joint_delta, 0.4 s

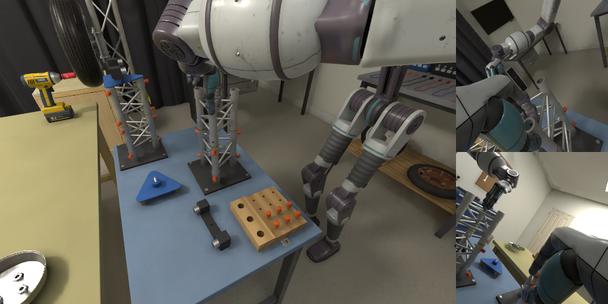R joints 5 47 14 99 108 -55 -63, 600 -443 973, 41 40 -82, 58 58 57, 12, tips 21 36 154, 23 81 155, 9 55 93. L joints 91 31 -89 87 122 -66 -70, 632 -31 1026, -7 -9 -99, 43 90 -12, 18, tips 21 -37 153, 34 -75 155, 9 -76 154. Torso joints 546. Base. Camera 797 528 1283, -29 -75 -60, -93 36 -1

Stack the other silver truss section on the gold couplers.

R500500499499500500500499t500500500i500500500m500500500 L499498497498501502498485t503475492i496517493m499513494
